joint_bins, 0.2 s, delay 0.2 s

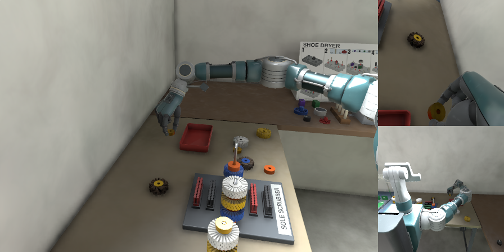R joints 93 44 -98 50 128 -65 -61, 685 -282 75, 1 0 -100, 52 85 1, 15, tips 15 24 124, 15 64 125, 7 45 63, -10 42 56, -22 42 51. Torso joints 593. Base. Camera 501 574 538, 12 -88 -45, -99 -14 1

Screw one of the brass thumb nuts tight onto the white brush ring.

128 128 128 128 128 128 128 0 128 128 128 128 128 128 128 128 128 128 128 128 128 128 128 128 128 128 128
